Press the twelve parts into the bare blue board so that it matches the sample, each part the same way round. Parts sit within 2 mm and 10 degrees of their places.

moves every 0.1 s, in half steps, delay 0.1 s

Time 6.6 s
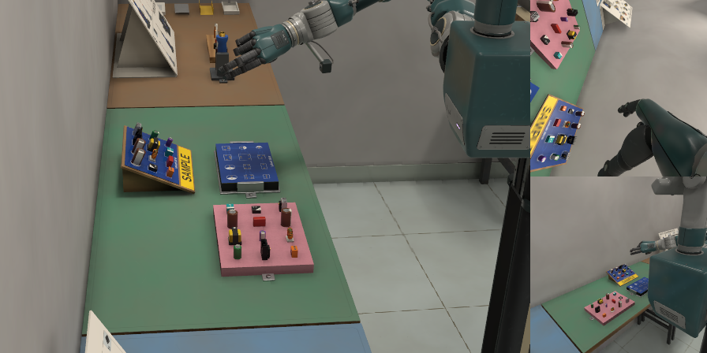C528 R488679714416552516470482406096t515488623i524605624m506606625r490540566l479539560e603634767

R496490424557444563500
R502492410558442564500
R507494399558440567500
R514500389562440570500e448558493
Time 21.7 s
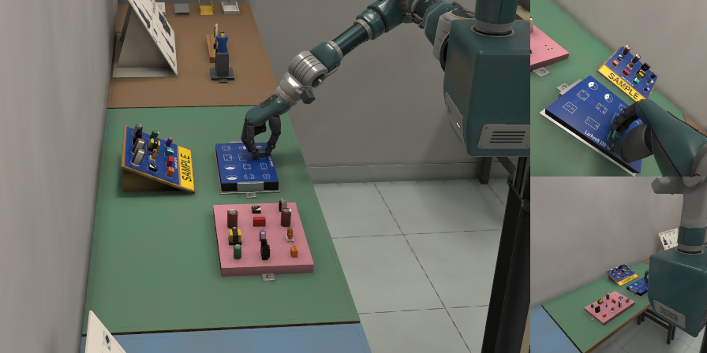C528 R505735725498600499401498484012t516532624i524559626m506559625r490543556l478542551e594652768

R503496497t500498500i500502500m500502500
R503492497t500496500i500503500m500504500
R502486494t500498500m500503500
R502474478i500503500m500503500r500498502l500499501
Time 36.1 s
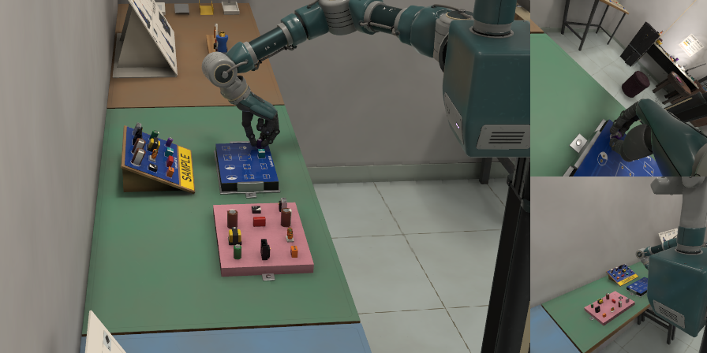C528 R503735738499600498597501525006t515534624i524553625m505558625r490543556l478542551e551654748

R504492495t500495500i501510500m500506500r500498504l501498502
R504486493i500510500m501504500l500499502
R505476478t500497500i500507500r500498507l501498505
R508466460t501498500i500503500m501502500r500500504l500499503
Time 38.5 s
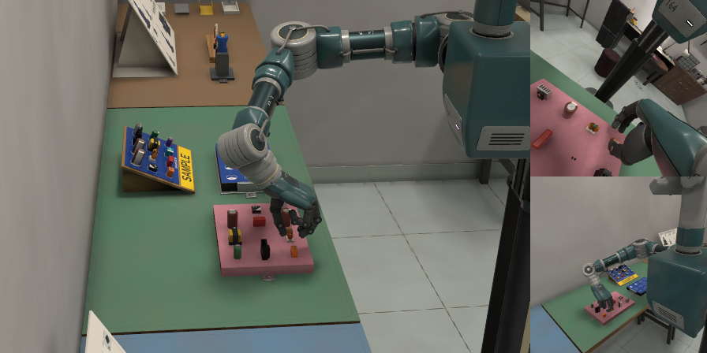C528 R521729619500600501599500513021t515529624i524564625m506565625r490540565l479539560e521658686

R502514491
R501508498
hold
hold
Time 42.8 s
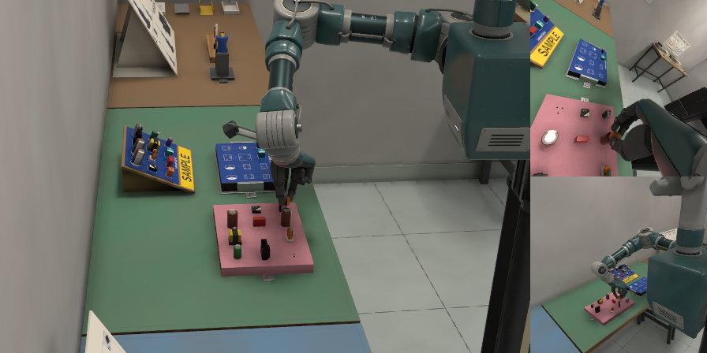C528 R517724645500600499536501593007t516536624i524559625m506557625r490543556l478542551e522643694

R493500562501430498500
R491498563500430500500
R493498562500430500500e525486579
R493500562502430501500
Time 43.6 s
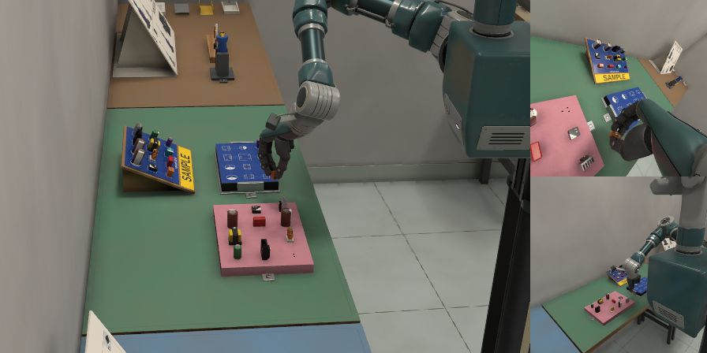C528 R512723675501600500431501572007t516536624i524559625m506557625r490543556l478542551e535633728

R491500560499430502500e625556634
R492506559500430503500e638562616
R492512559500430503500e639552590
R491520555500438503500e618534562
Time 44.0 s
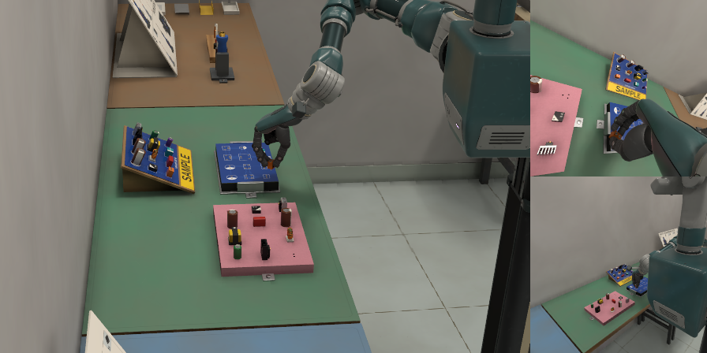C528 R510724687501600500406501534007t516536624i524559625m506557625r490543556l478542551e560645755

R491524545499452502500e586522538
R494526526500470500500e549516520
R497522513500484500500e522512511
R500514503
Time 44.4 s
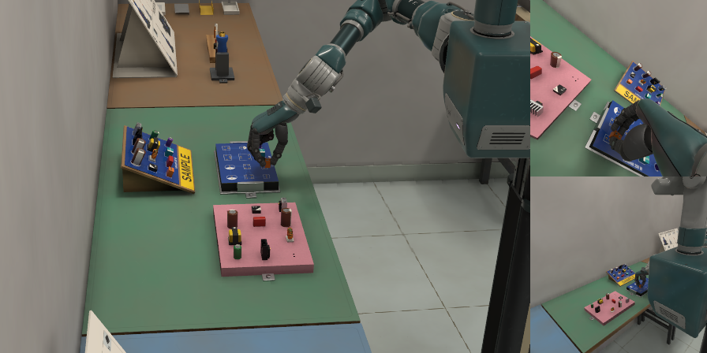C528 R508729698500600501400500491007t516536624i524559625m506557625r490543556l478542551e577650764

R502508501499498502500
R501504498499500502500t499510497m500495498
hold
hold
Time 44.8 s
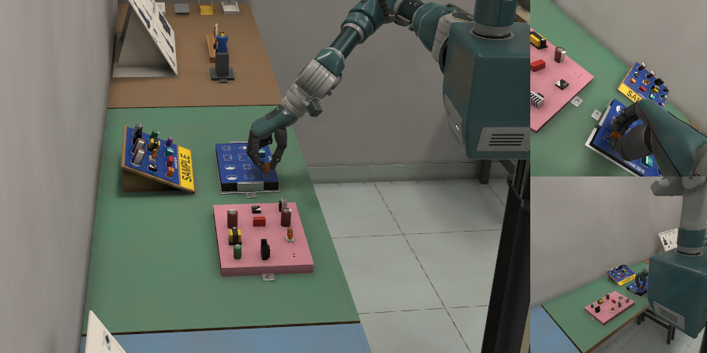C528 R508731699500600500401500488007t515536624i524559625m506557625r490543556l478542551e578651764

hold
hold
R503502497500492503500
R502504494500486506500
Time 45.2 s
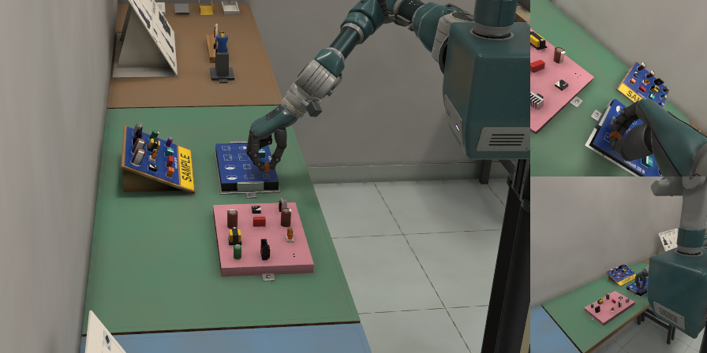C528 R508731699500600500401500488007t515536624i523559625m506557625r490543556l478542551e578651764

R504504495502488504500
R504504495500492503500
R503506497
R501508498
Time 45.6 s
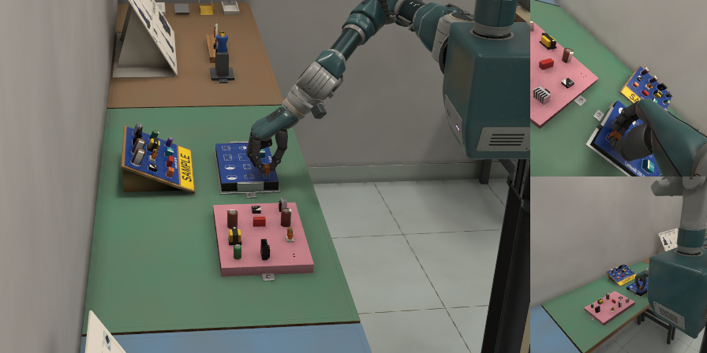C528 R508732699497600500402497480007t515536624i523559625m506557625r490543556l478542551e579651765

R501508498
R503508500
hold
hold
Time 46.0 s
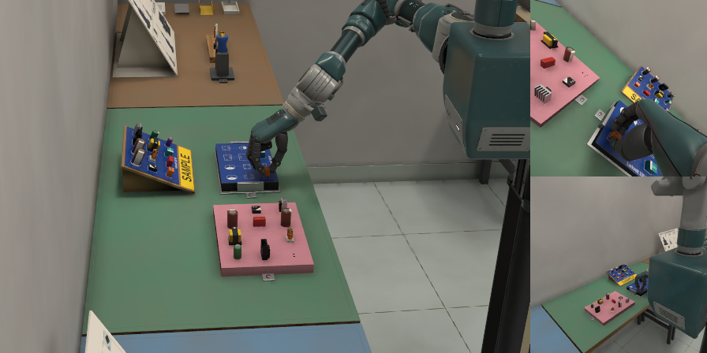C528 R508734698496600500402496479007t515536624i523559625m506557625r490543556l478542551e579652764

R501508498t501512496i499495498m500493497
R501510498t502518493i499492497m500491495
R503512500t502519493
R503512500m499491496
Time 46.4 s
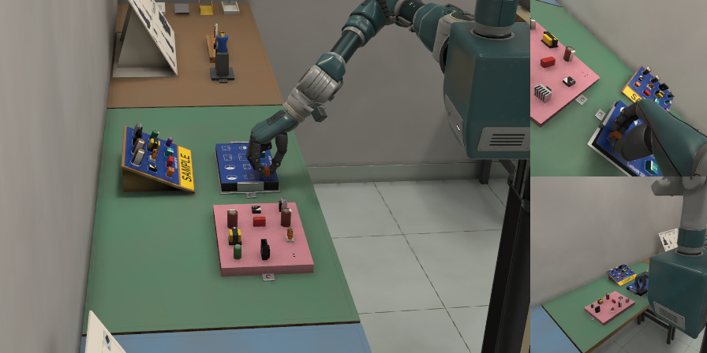C528 R508734698496600500402496479007t515536624i523558624m506557625r490543556l478542551e579652764

hold
R503510500
hold
hold
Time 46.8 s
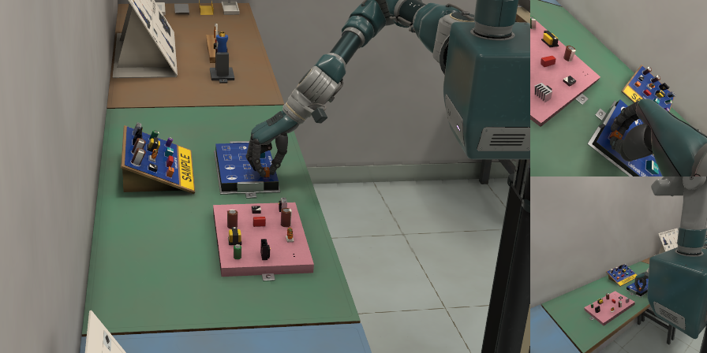C528 R508735698496600500402496479006t515536624i524558624m506557624r490543556l478542551e579652764

R501498498500500500500
hold
hold
hold
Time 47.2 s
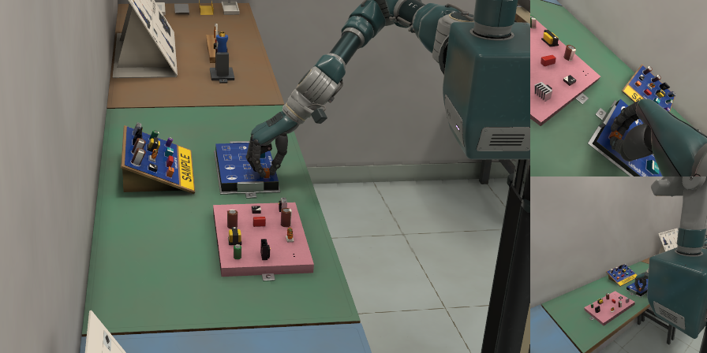C528 R508735698496600500402496479006t515536624i524558624m506557625r490543556l478542551e579652764

Rt502516495i498493498m500492497
R501502498t501507498i499497499m500496499
Rt500499500i500501500m500501500
R503504497
Rt500499500i500502500m500502500
Rt500498500i500502500m500502500
Rm500502500
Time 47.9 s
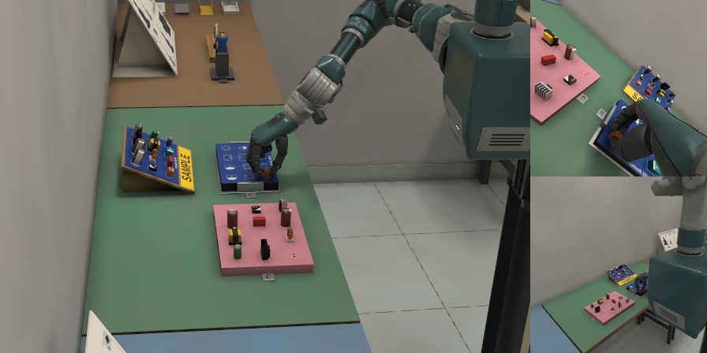C528 R508736698496600500402496479010t515534624i524559625m506559625r490543556l478542551e578652764

Ri501500500
Rt500498500i500499500
R503498500
Re507506501
R501496498
hold
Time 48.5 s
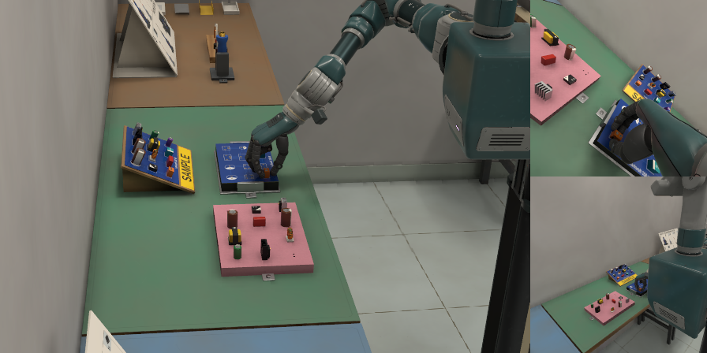C528 R508736699496600500402496479013t515532624i524560625m506561625r490543556l478542551e579653764

R503494497t500501500
R501490496
R500480484501502498500
R497468469t500498500i500501500m500502500r500499502l500499501
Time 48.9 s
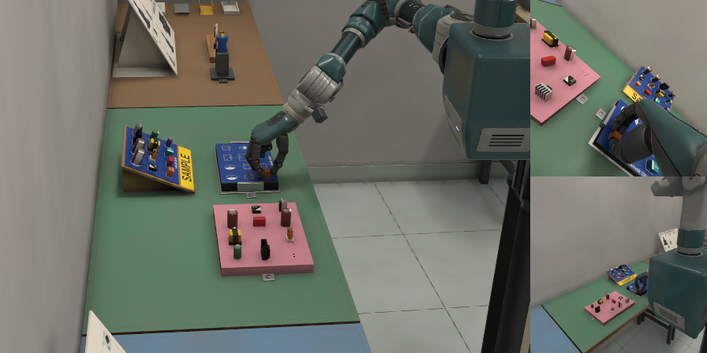C528 R508734698496600500402496479013t515533624i524560625m506561625r490543556l478542551e579653765

R493462440501502498500t500493500i500507500m500507500r500496503l500499504
R488462414501506498500r500499505l500499503
R486474395501508498500i500506500m500505500r500499504l501499505
R486488386500506497500i500503501r500500507l501499504
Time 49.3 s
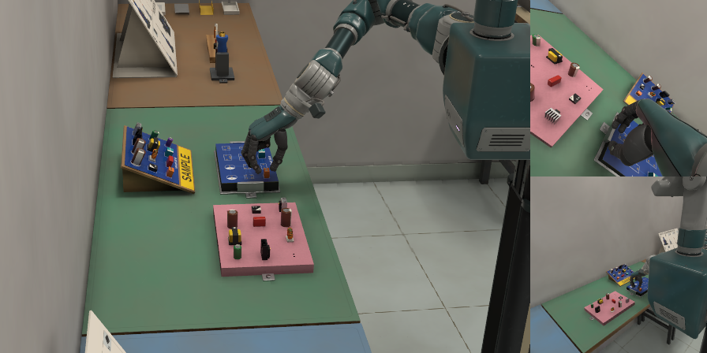C528 R506727687498600500402498482023t514528624i524565625m506566625r490540559l478540554e569651760

R486504395500506497500t501499501r500499505l500500503
R488514409500506500500r500500504l500500502
R493522437500504500500
R497524463r500500501
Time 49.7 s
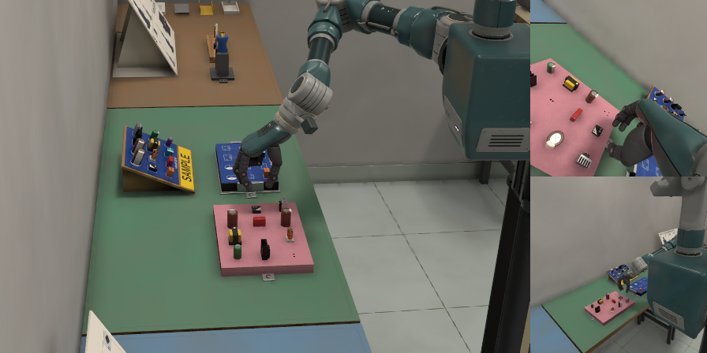C528 R503727666499600500401500486028t515525624i524568625m506568625r490540565l478540558e547653745

R500524484l501500501
R502522494500500500500
R501516498l501499501
R501508498
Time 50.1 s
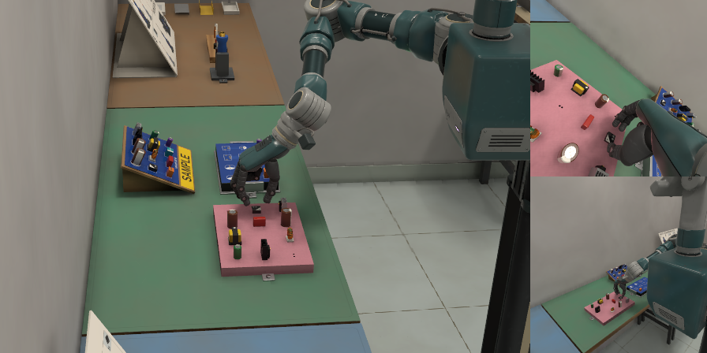C528 R502733659500600500401500488028t515525625i524568626m506568625r490540566l479540559e542656740

hold
hold
R503504497
R503510497
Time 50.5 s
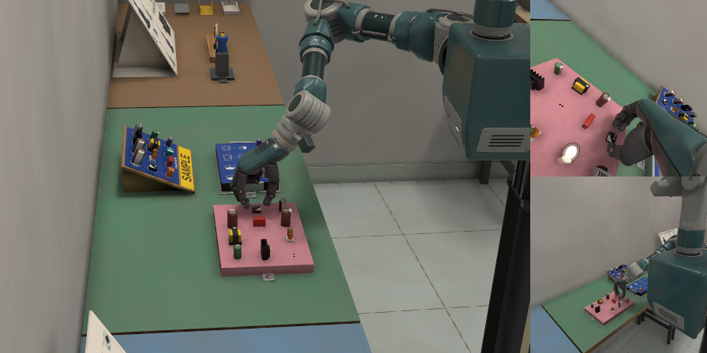C528 R502734659500600500401500488028t515525625i524568626m506568625r490540566l479539560e542657740

R501514498499502502500
R501516498t500504500i500497500m500498501
R501512498500500500500t500507500i500494500m500496501
R501506498m500495500
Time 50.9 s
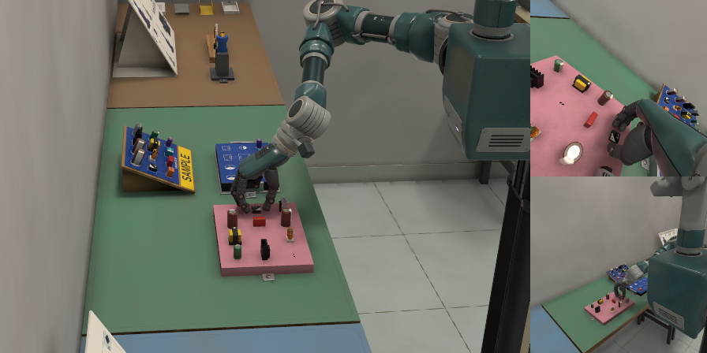C528 R502737659499600500401499488025t515527625i524567626m506567626r490540566l479539560e542659739

Rt500507500i500494500m500494500
Rt500507499i500494499m500494499
Rt500508499i500494500m500494500
Rt500506498i499498499m500499499
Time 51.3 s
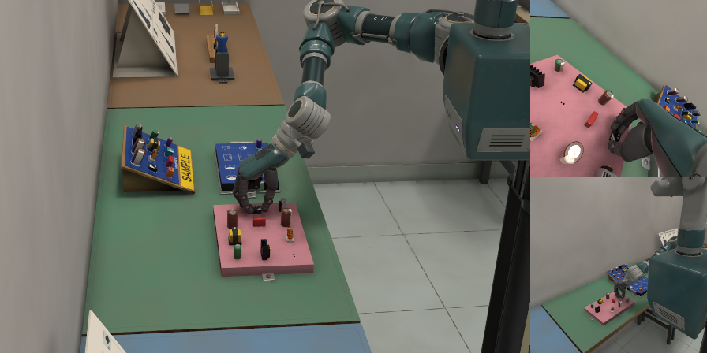C528 R502737659500600500401500488016t515530626i524561626m506562626r490540566l479539560e542659739

Rt501511497i499497499m500497498r500500498l500501498
Rt501516495i499495498m500495497r500500497l500500497
Rt501516495i499494498
R503498500i499493498r500500497l501500497
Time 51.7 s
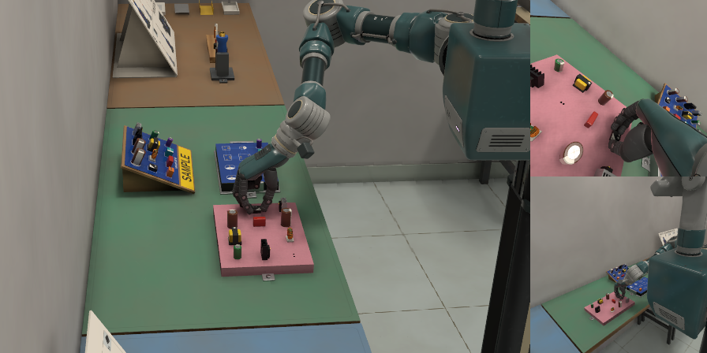C528 R502737659500600500401500488014t515532625i524561626m506561625r490540564l479539558e542659739

R503490500r500500497
R502474504500508500500t501512497i499494498l501501498
R500458513500518500500t500510497m500495498r500500497l500500498
R498450527502534501500l500500498
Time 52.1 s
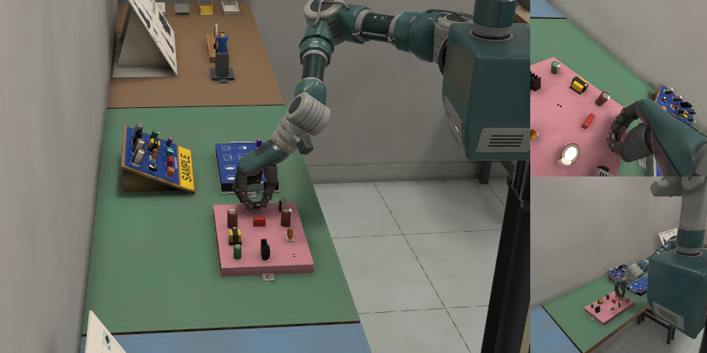C528 R502734660500600500400500492014t515532625i524561626m506561625r490540561l479540555e542658740

R497452541502550501500i499495498r500501497l500500498e503480505
R496464551500562500500t501512497l500501498e502482504
R494478557500568500500t501513496i498494498r500501498
R492490559500570500500t501514496m500494498l500501499
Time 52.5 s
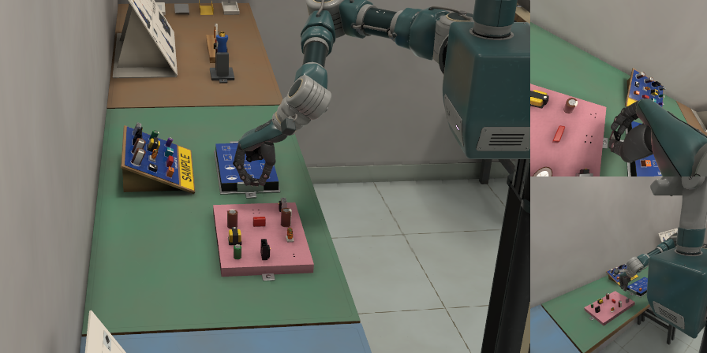C528 R501725668499600499403500524014t515532625i524561625m506561625r490541558l479540553e543654741

R494498560501572498500i498493498r499501499l500501499
R494500560503572500500r499501499
R495500559503572500500l500501499
R494506557500572500500r500501499
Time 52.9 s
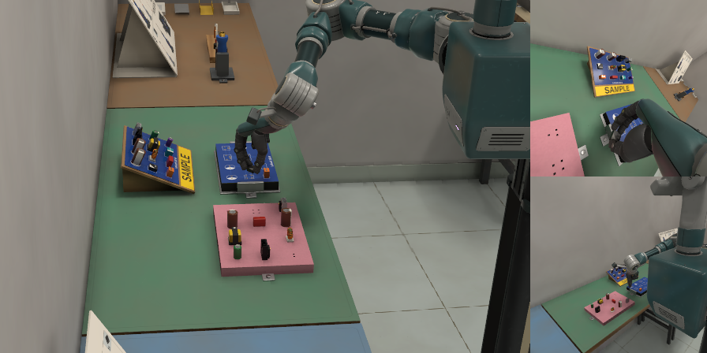C528 R499724682500600500429500570014t515532625i524561625m507561626r490542557l478541551e543655740

R494512557500570500500
R496520551503562500500t501512497i499493498r500501499e498508499
R497526541503550500500t501510498i499494499m499495498e494494495
R497524526502532501500e495494496
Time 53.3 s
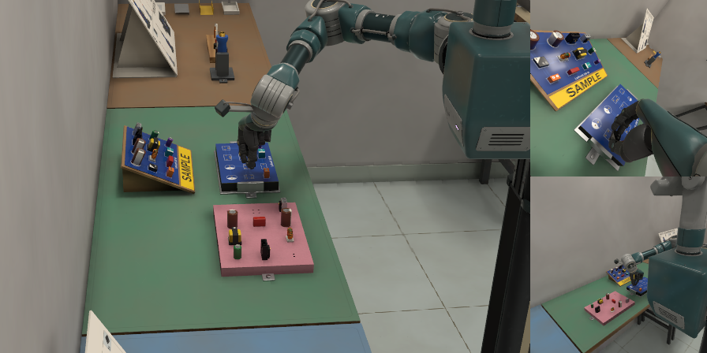C528 R498727694500600500472500596014t515532625i524561625m507561626r490542556l478542551e543658740

R500520513500516500500t501511497
R503514503500506500500
R501508498
hold
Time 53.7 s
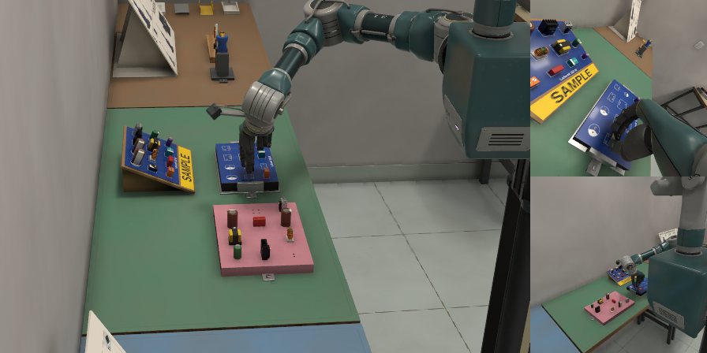C528 R497732698500600500488500599014t515532625i524561626m506561625r490543556l478542551e542658739

R501500498
hold
hold
R503500497
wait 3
R501500496500498500500
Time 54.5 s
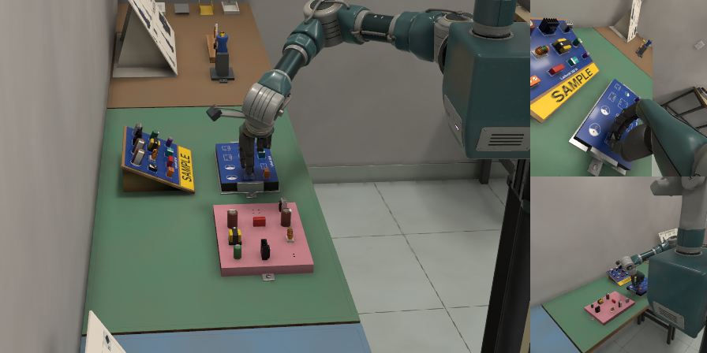C528 R497732698500600500488500599014t515532625i524561626m506561625r490543556l478542551e542658739

R502502494500496500500
R502504494500496500500
R503504497
R501506498
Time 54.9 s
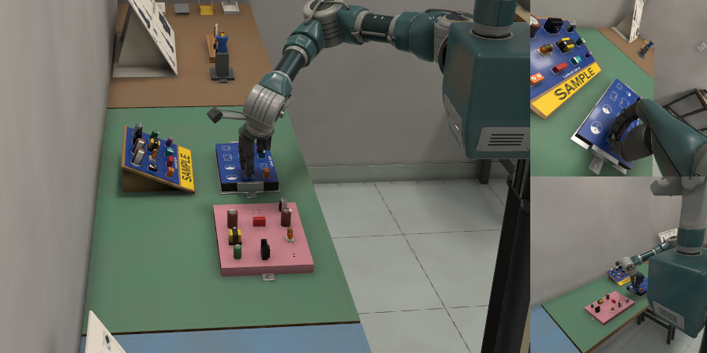C528 R497733697500600500486500599014t515532625i524561626m506561625r490543556l478542551e541659739

R501506498
R503506497
R504508498
Rt499507498i500498499m500494498
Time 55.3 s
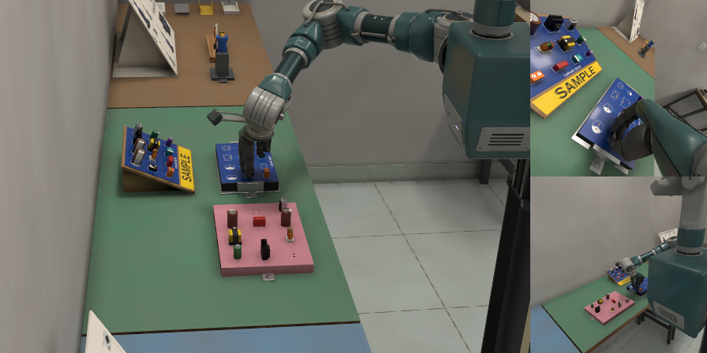C528 R497735697500600500485500599011t516534624i523558625m506562626r490543556l478542551e541659738

Rt499509497i500497498m500493497
Rt499510497
Rt500512497m500493497
Rt500514496i499496499m500492497
R501506498t500520493i499494498m500489495
R501510498i499493498m500488495
R503512500t500520493
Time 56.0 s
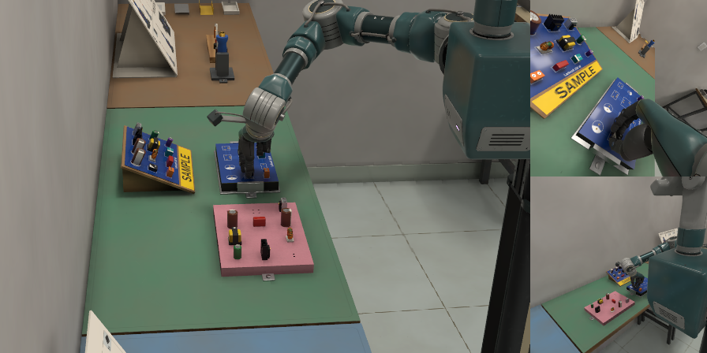C528 R497735697500600500485500599010t516534624i523557624m506562625r490543556l478542551e541659738

R503514500i499496499
R503514500
hold
R503514500
hold
Rt500518493m499490496
R503510500t500516494i499498499m500491497
R503506500t499515495i500499499
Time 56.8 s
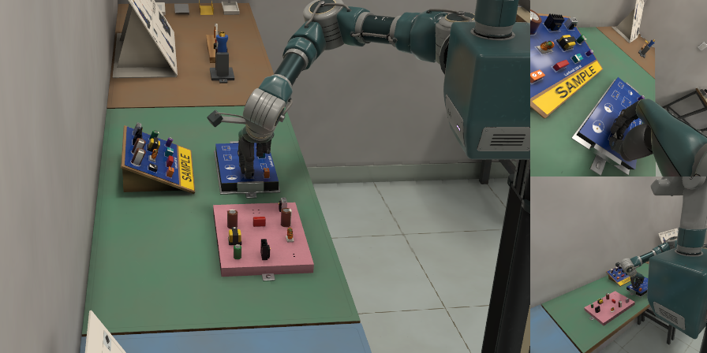C528 R497735697499600500485500599008t515535624i523555624m506562625r490543556l478542551e541660738

R503504500t499513496m500492498
R503502500t499512497i500499500
Ri499500500
R503502500t499511496m500491497
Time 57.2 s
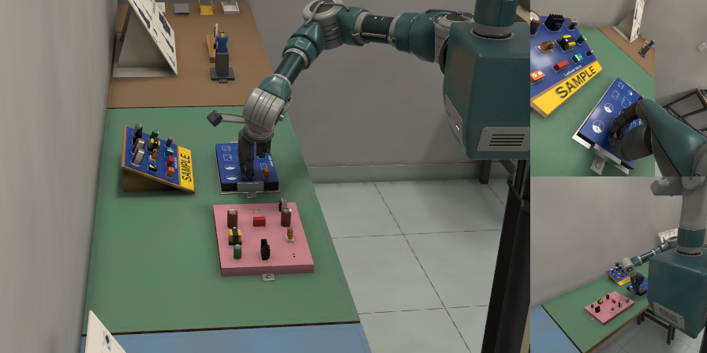C528 R497735697500600500485500599009t515535624i524556624m506563625r490543556l478542551e541660738

hold
Ri500499500
Rt499510497m500492497
hold
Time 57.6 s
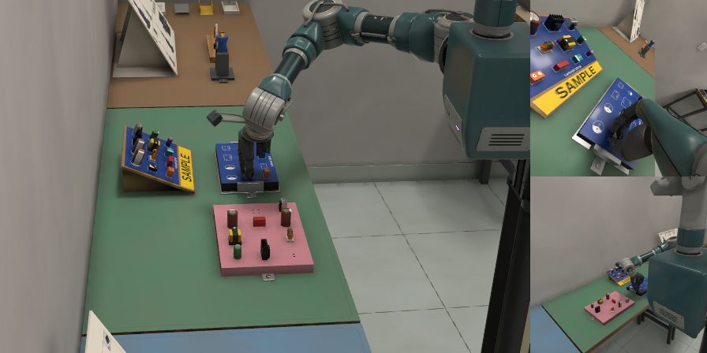C528 R497735697500600500485500599009t515535624i523557624m506563625r490543556l478542551e541659738

R504502498t498510497m500491496
R504496498
R504492498501496498500
R503492497503480497500t498508498i500501500m500492498
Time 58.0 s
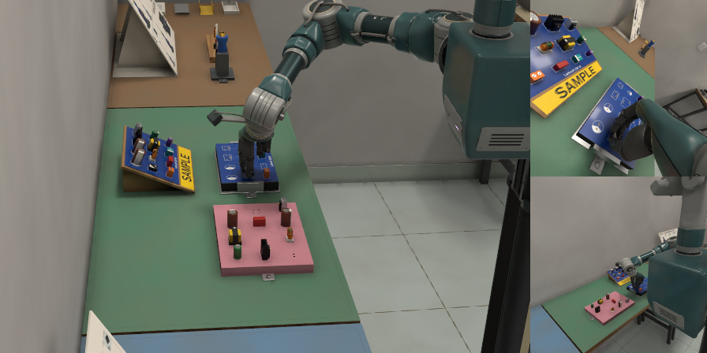C528 R497735697500600500485500599009t515535624i523556625m506562625r490543556l478542551e541659738

R502496494502466494500t498506498m500493498
R501500496501474496500m500492497
R501502496m500491496
R500504497
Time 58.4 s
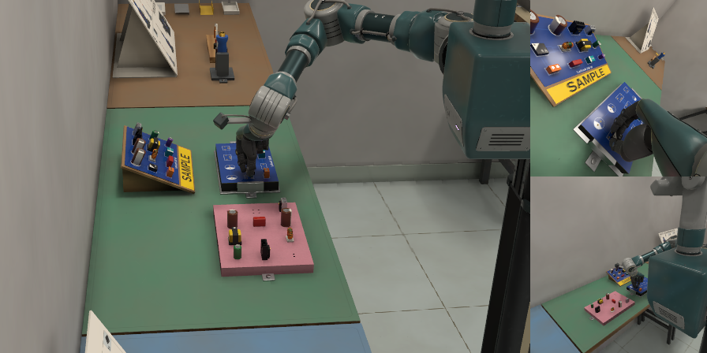C528 R497734697503600501468500595010t515534624i524557624m506563626r490543556l478542551e542658739

R501506498
R503506500
R504508498
Rt499509498m500491497
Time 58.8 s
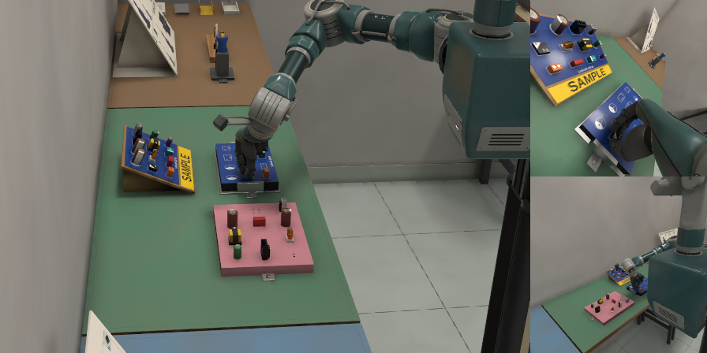C528 R497735697503600501468499595010t515534624i524557624m506562625r490543556l478542551e542658739

Rt499511497i500499500
hold
hold
R504508498t499513496i499498499m499488495
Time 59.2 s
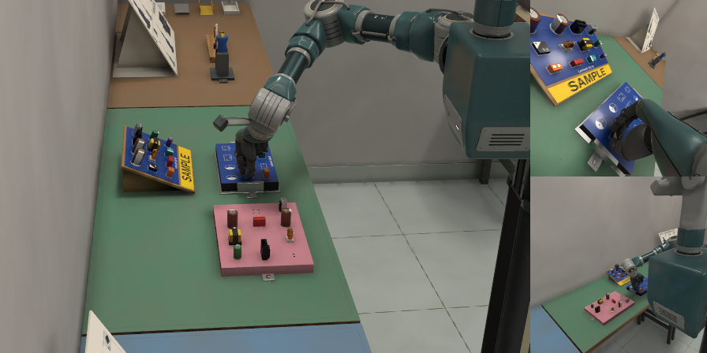C528 R497735697502600501468499595010t515535624i524557625m506562625r490543556l478542551e542658739

R504512498t500518493i499495498m499486493
R504512498t500519493
R504514498t501519493m500486494
hold
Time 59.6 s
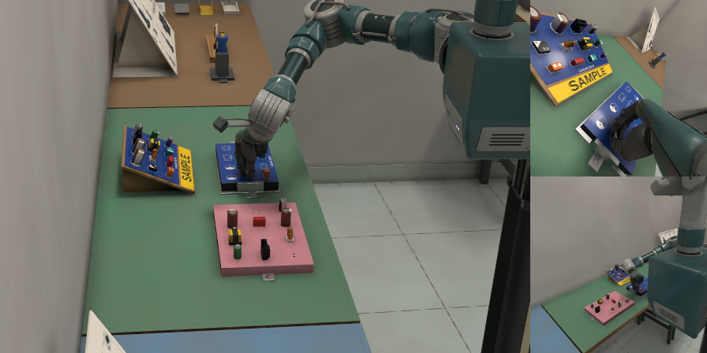C528 R497736696502600501468499595008t515535624i524555624m506562624r490543556l478542551e542659739

hold
R506512500
hold
R506514500
hold
R506514500501500498500
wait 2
R506512500t500509497i499499499m499492497
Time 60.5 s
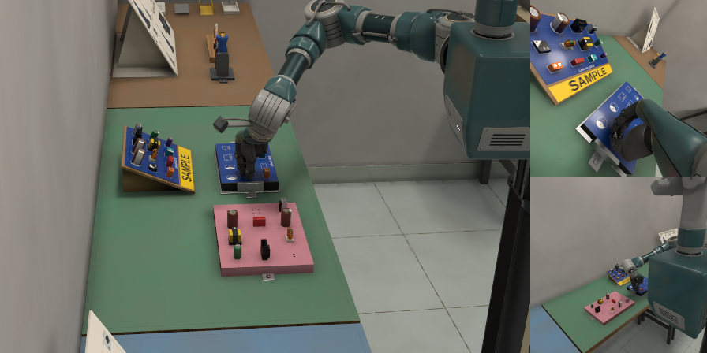C528 R497736696502600501468499595008t515536624i524555624m507563625r490543556l478542551e542659739

R506510500t500499500i500499500m500499500
R506506500i500501500m500501500
R506502500t500498500i500502500m501501500
R504498498t500498500i500503500m500502500
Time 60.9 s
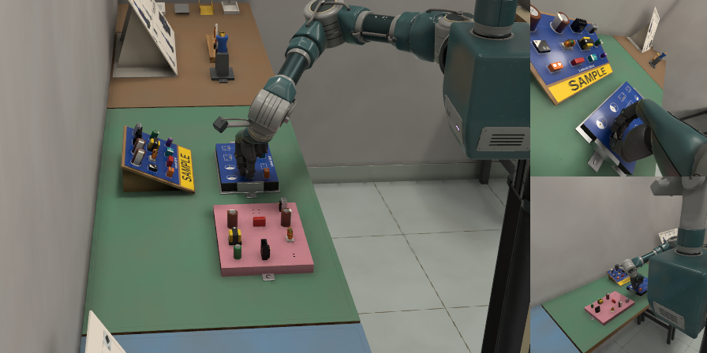C528 R497736697503600501468500595011t515534624i524556624m506564625r490543556l478542551e542659739

R504494498t500497500i500503500m500502500
R504486498t500494500i500508501m500505500r500500503l500499503
R506478500t500501501i500502502m500498500r500498510l501497509
R504480501t500503501i500499501m500495500
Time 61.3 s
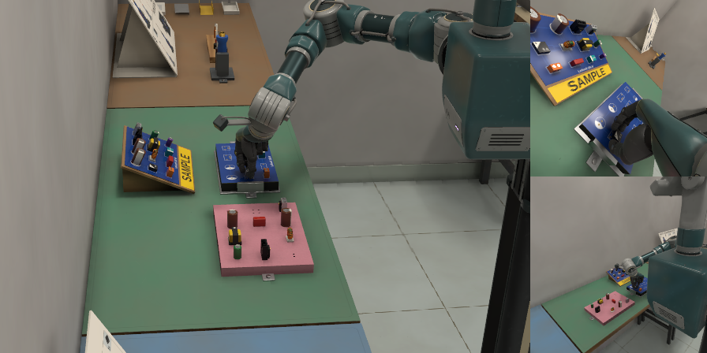C528 R497734697503600502468499595020t515530624i524562624m507568625r490542557l478541552e542658739

R505486504m500495500
R506492505t500506500i500494500m500495500
R506498505t500505500m500495500
Rm500495500
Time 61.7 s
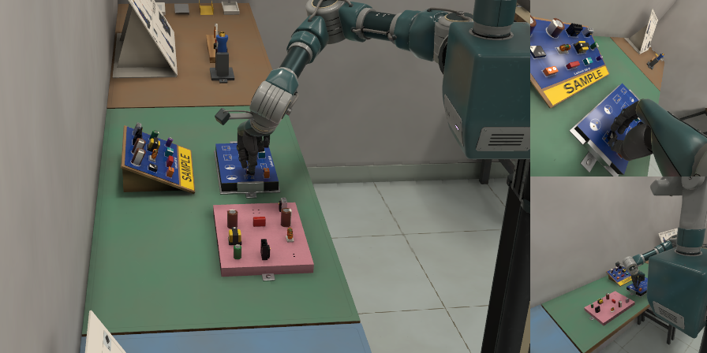C528 R498732698503600502468499595009t515535625i524558626m507561625r490541566l479539560e543657741

R503502500m500495500
R501506498t500505498i499497499m500498499
R501510498t500501500i500499500m500498500
R503512497
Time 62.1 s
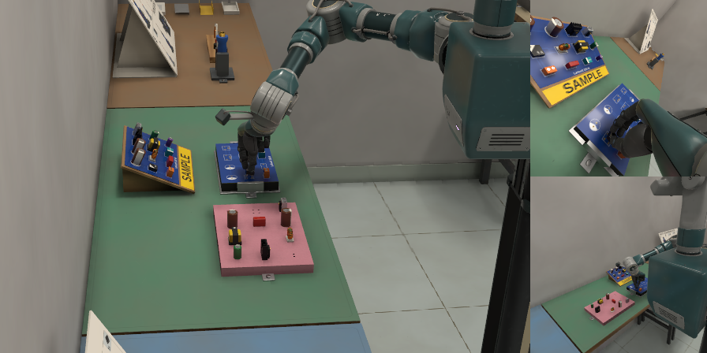C528 R498732698503600502468499595002t515539624i524555625m506556625r490541566l479539560e544657741

R504514498
R504516498i500501500
R504516501
hold
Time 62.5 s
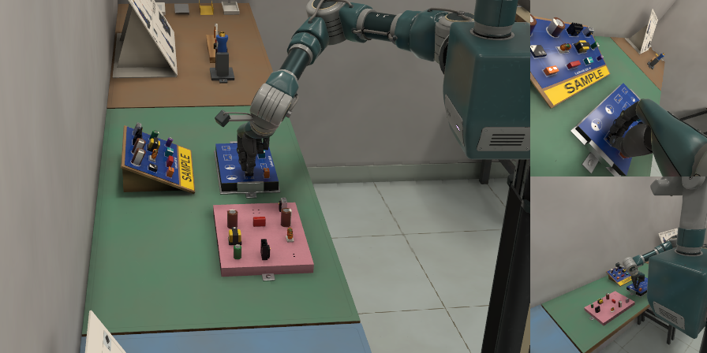C528 R498733698502600502468499595001t516539625i524555625m507555625r490541566l479539560e543658741

Rt499500499
R507512501
hold
Ri500502500
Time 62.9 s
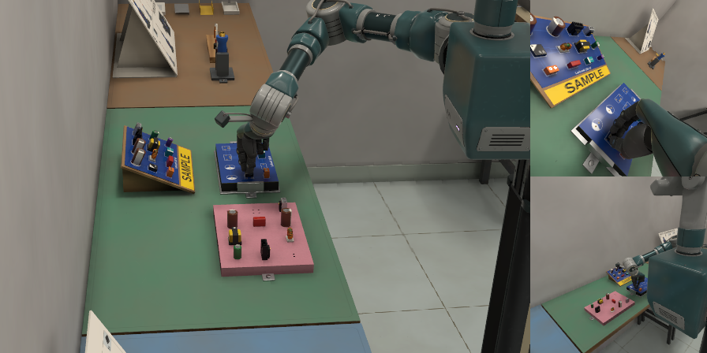C528 R498733698502600501468499595002t515538624i524554625m506555625r490541566l479539560e543658741

hold
R507512501
R507514501t500503499i499500500m500499499
Rt500509497i499497499m499496498r500500498l500501498
Rt501515495i499494498m499493497r500500497l501500497
